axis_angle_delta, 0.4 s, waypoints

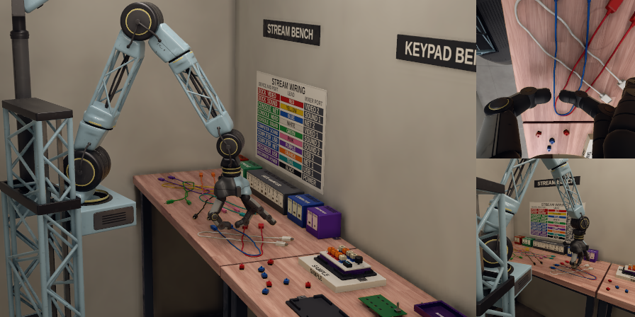R 423 -305 62, 4 -1 -100, 96 -27 4, 12, tips 0 -20 157, 30 124 157, 0 16 159, -30 124 157. Base. Camera -902 -2157 818, 57 79 -23, 81 -59 1

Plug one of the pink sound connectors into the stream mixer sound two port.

position: -0.4 -0.5 -3.2; rotation: -0.58 -0.81 0.00 1.0; thumb: 0.0 0.1 0.1; index: 0.0 0.1 -0.1; middle: 0.0 0.1 0.2; ring: 0.0 0.1 -0.1
base: 0.0 0.0 0.0
